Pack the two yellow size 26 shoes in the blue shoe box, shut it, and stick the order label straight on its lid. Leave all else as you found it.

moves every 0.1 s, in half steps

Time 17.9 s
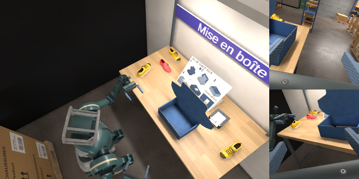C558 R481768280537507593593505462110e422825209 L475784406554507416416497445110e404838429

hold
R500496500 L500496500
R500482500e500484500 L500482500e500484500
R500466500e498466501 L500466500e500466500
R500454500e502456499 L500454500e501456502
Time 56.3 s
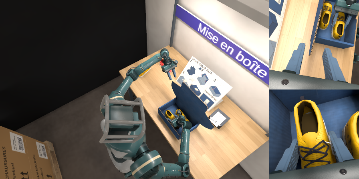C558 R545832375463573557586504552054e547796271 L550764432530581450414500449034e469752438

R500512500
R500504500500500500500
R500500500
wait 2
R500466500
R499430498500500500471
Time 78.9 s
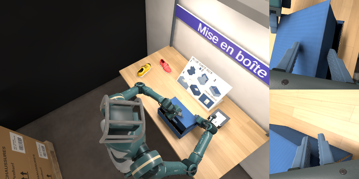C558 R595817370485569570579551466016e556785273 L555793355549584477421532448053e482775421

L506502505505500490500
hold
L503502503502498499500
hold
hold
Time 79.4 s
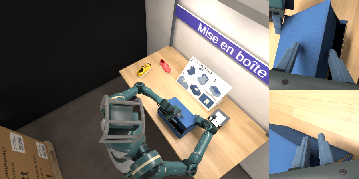C558 R595817370485569571579551466016e556785273 L556793356553582479423537448054e482775421

hold
L501512502506500492500
L496524501510500484500
L492536500514500479500
L491542499518500476500
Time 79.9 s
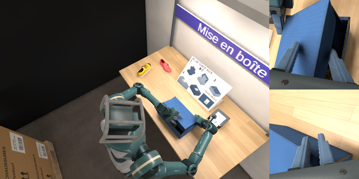C558 R595817370485569571579551466016e556785273 L554798355563576485428550452054e479778422

L491544497518500476500
L491542497511500482510
L491528497499500503500
R504498499 L492512496486500521516
R517476488 L497504497480500531500
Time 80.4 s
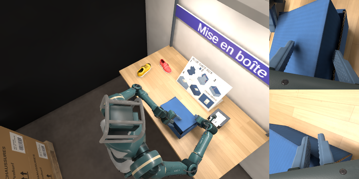C558 R595816370485570570579551466016e556785273 L552805354564576485428551452073e474782421

R535450479501498497518 L494506495479500534514
R553434467503494491500 L494504495479498534500
R558434459505486482500 L494506495479498534523
R549462462508476464500 L492514496479500534500
R540496467511466448500 L493522498480500531514
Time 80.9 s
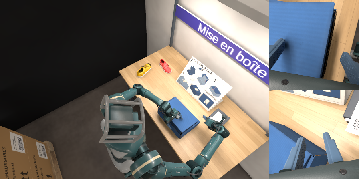C558 R608803361489568572592535481034e561777270 L550807353538587469418516445109e478780421

R532516473513462441500 L497526497481500527500
R530518476513464440500e490516480 L497530497484500524500
R530514476511464440500e490514482 L492530496491500513500
R532514473508464439500 L489528493497500505500
R532512473506464437500 L489520493
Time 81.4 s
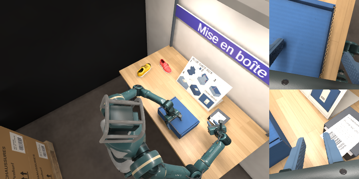C558 R617807354501564577596479517034e559780264 L549812352529588462417503444110e477782419

R532512473506466437500
R532512473504466438500
R530514474502466439500
R528520489502470445500
R525528507502478458500
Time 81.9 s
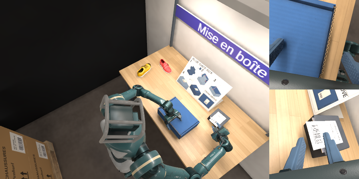C558 R625812348510558581563433541034e558782261 L549812352529588462417504444110e477782419

R515526522499488475500
R508520525
R505512515
R502504506
hold
hold
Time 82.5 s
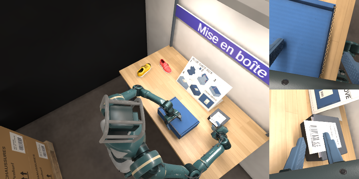C558 R626815352511558580556430543034e558782266 L549812352530588462417504444110e477782419

R499508503 L495480497498500507500
R498516507 L495444497
R497522511 L496408501497500503500
R496522514 L485400507496500501500
R501520516 L460422527492498496500
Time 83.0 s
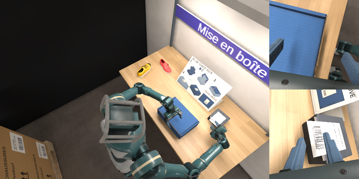C558 R625819354511558580556430543034e557783268 L547795352528588461417501444109e481775421

R508512520 L436452551487496491500
R511500522 L421472564484496488500
R511490515 L418480567484496488500e370510555
R509484508 L423474570481500487500e364500546
R505484503 L430466572481504485500
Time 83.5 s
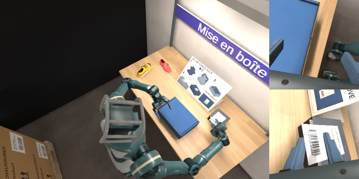C558 R628819359511559580556430544034e559781274 L527785369538578450419501441109e452776436

R504490501502502499500 L435460573480502483500
R504496501502502499466 L439458573480500483500
L449466566485496484500
R504500501 L462476552490494486500
L482490529493496492500
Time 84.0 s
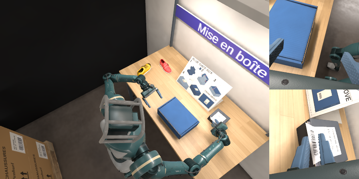C558 R628817359511558581556430543013e559780273 L512775386550563440421505440109e416762440

L497498511
hold
hold
hold
hold
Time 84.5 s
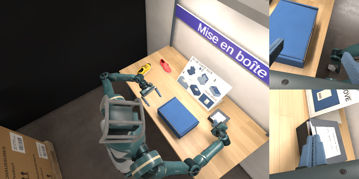C558 R628817359511558581556429543000e559780273 L511775388551561439421505439109e413761440

hold
R503488503
R506466505
R508446506
R506436505
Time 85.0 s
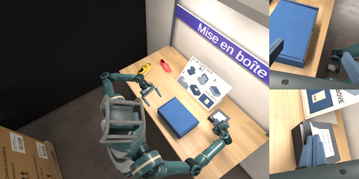C558 R629811360512558581557429542000e561778273 L512775388551561439421505439109e413761440

R503430503
R499432503
R474438504
R443444505e493512463
R416468507500502500500
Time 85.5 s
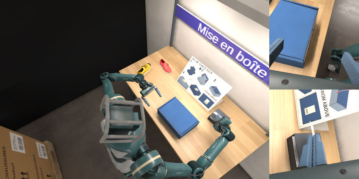C558 R624793361512558581557429542000e562775268 L511775388551561439421505439109e413760440

R401488512
R393498514
R393494512500502500500
R395492512
R395488514501502502500
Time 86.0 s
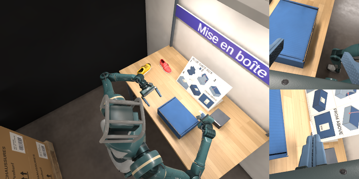C558 R596790364515558580557429541000e557782256 L511775388551561439421505439109e413760440

R395486514e484522495
R395486514500502500500
R395486514
R399490512498502501500
R423504509
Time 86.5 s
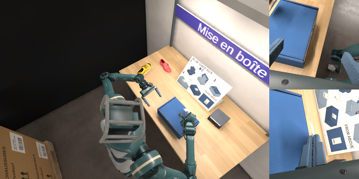C558 R567786368516558580558429540000e553787257 L511775388551561439421505439109e413760440

R450516507501500502500
R474514504
hold
hold
hold
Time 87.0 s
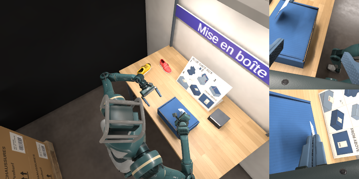C558 R560788369516558580559429539000e551790258 L511775388551561439421505439109e413760440

R498512501
R496522499
R491530497
R487534493
R482534489
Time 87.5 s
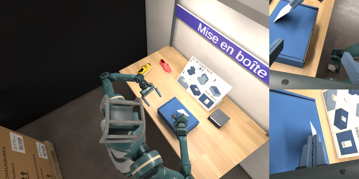C558 R558794368516558580559430540000e548792255 L511775388551561439421505439109e413760440

R479530486
R479530486
R482532489
R489534491
R492534494
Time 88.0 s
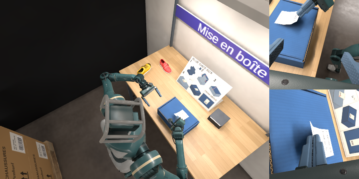C558 R553803364516558580559429540000e543796249 L511775388551561439421505439109e413760440

R495530497
R497528499
R499524498
R497518499
R500516500
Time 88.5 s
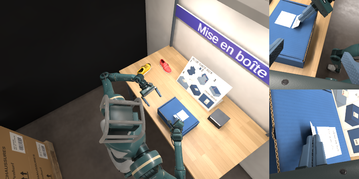C558 R552808364516557581558428539000e540797247 L511775388551561439421505439109e413760440

R500516500
hold
hold
R500506500
R500498500495500504516
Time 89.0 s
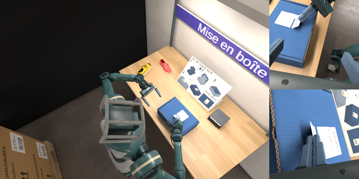C558 R552808364516557581558428539000e540797247 L511775388551561439421505439109e413760440

hold
R500496500
hold
R499498498
R494492495
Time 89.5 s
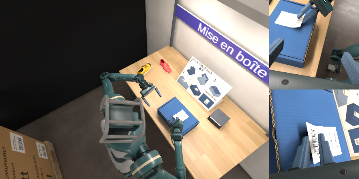C558 R552808364516558580559429540016e541797248 L511775388551561439421505439109e413760440

R489486491
R482480489
R479476488
R481478487
R486484490
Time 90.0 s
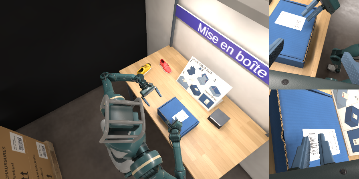C558 R548802361516558580559430540016e541796246 L511775388551561439421505439109e413760440

R492492494
hold
hold
hold
R517498514500504506484
R535498527498510515500
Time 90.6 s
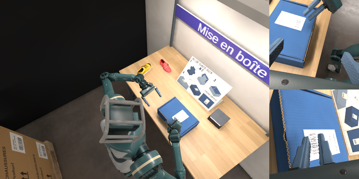C558 R548801361516559579560431539011e541796247 L511775388551561439421505439109e413760440

R549500537499516523500
R557500543498520528500
R559502540496522528500
R556510537496520526500
R555524535498516520500
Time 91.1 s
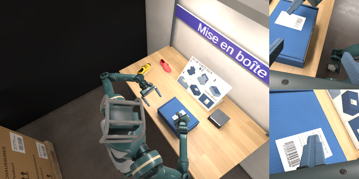C558 R563802372514565575581449528000e546796262 L511775388551561439421505439109e413760440

R552536532499510511500
R534544521
R511546507501502502500
R500530500
R497510499
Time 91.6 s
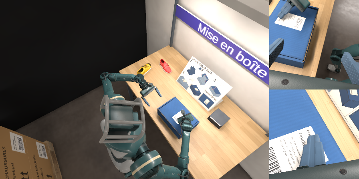C558 R570811376515565575585453524000e545797266 L511775388551561439421505439109e413760440

R497490499
R492468494e506496506
R468466478
R447490464
R462526472
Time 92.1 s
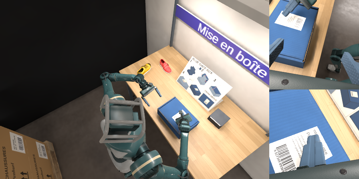C558 R564806372515566574585454524000e544798263 L511775388551561439421505439109e413760440

R487548491
R498536501
R500510500
R499488498
R494468495
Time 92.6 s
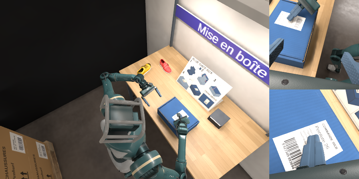C558 R562811371514565574585454524000e542799260 L511775388551561439421505439109e413760440

R469468480
R447490464
R460524473
R487546491
R500536500
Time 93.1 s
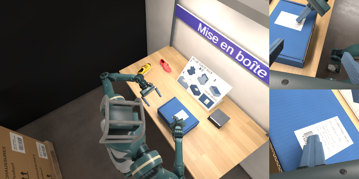C558 R554811366514565574585454524000e538801255 L511775388551561439421505439109e413760440

R500514500
hold
hold
R499484498
R501454497
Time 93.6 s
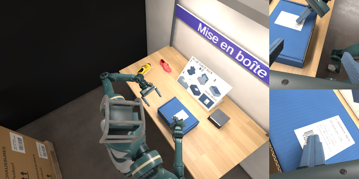C558 R554811365514565574585454524000e539801255 L511775388551561439421505439109e413760440

R504424492
R506422479498502501540e526480509
R517444453499504504540
R527470431500506508540
R532478421501506510540
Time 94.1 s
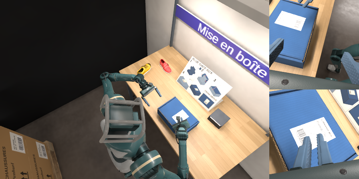C558 R558795356515566574588457521016e544795250 L511775388551561439421505439109e413760440

R532476421501506510540
R528472420501508510540
R522470422501508510536
R515474433502508508500
R509480447502508506500
